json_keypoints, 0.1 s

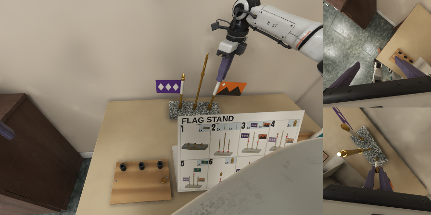R 490 -526 242, 0 0 -100, 26 -96 0, 15. L 399 222 371, 1 -1 -100, 35 -94 1, 128. Base. Head -28 46. Camera 141 -38 604, 61 -33 -72, -47 -88 0
{"right": {"points": [489.8, -525.8, 361.7, 485.2, -509.0, 241.7, 494.5, -543.1, 241.8]}, "left": {"points": [398.3, 223.0, 490.8, 424.8, 153.0, 371.3, 373.4, 291.8, 370.3]}, "base": [0.0, 0.0, 0.000], "head": [-0.489, 0.804]}

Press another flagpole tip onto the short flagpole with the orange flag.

{"right": {"points": [489.6, -525.9, 357.1, 487.1, -516.2, 237.1, 492.5, -536.0, 237.1]}, "left": {"points": [398.0, 222.9, 491.1, 424.5, 152.9, 371.6, 373.1, 291.7, 370.6]}, "base": [-0.1, 0.0, 0.000], "head": [-0.487, 0.803]}
